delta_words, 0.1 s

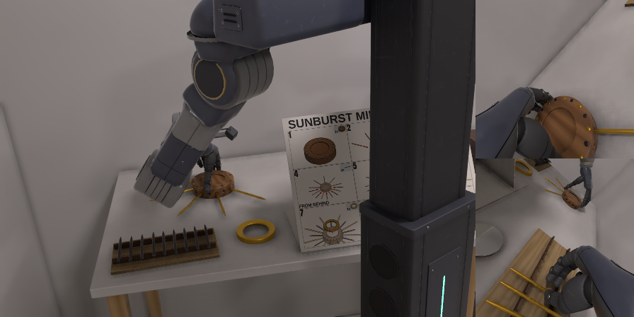R 348 627 1426, -1 100 0, -100 -1 -10, 10, tips 15 34 125, 24 59 125, 6 59 125, -10 40 66, -21 39 59. L -130 648 1347, 0 100 0, -16 0 -99, 96, tips 15 18 121, 21 -111 121, 4 -111 123, -13 -105 121, -28 -103 103. Base. Camera 1479, -4 40 91, 100 9 0

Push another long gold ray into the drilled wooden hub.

R down 15 tipaway 0 open 1t500500500i500500500m500501500r500500500l500500500 L down 1 tipaway 0t501477506i499510503m500506501r501502501l500500500 B500500500
